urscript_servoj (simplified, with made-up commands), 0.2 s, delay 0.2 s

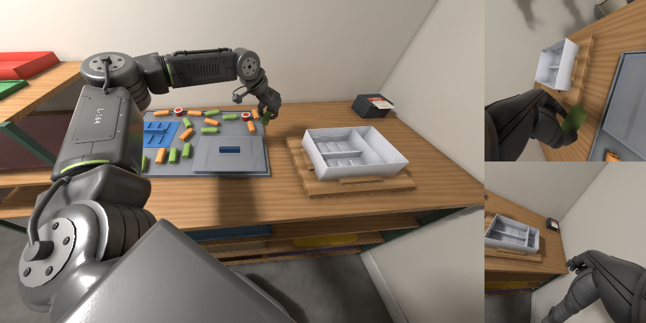R joints 15 132 17 108 -54 71 -154, 399 -316 389, 0 0 -100, 100 0 0, 81, tips 13 -10 103, 18 89 104, 3 90 105, -11 90 102, -24 88 86. L joints 111 53 -109 90 108 -53 -52, 598 245 139, 34 24 -91, -26 95 15, 13, tips 12 -22 105, 13 -58 106, 5 -37 54, -8 -35 48, -18 -34 44. Torso joints 620. Base. Head 33 48. Camera 119 43 468, 56 36 -75, 54 -84 0
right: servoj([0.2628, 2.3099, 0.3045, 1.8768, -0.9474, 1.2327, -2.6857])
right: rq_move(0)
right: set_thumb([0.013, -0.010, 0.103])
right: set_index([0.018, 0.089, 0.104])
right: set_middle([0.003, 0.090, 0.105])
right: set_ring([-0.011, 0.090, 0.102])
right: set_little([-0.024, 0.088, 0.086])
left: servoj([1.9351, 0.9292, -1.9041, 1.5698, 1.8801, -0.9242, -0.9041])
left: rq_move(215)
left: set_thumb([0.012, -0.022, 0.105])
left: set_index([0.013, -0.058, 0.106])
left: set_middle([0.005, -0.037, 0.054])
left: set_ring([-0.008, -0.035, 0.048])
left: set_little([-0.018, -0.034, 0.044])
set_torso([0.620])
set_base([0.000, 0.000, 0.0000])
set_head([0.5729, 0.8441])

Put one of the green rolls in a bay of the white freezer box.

right: servoj([0.2641, 2.3086, 0.3038, 1.8775, -0.9477, 1.2324, -2.6855])
left: servoj([2.0320, 0.6342, -1.9861, 1.6617, 1.6632, -0.9244, -0.2936])
left: rq_move(255)
left: set_thumb([0.013, -0.037, 0.101])
left: set_index([0.014, -0.044, 0.102])
left: set_middle([0.005, -0.038, 0.053])
left: set_little([-0.018, -0.035, 0.043])
set_base([0.000, 0.000, -0.0001])
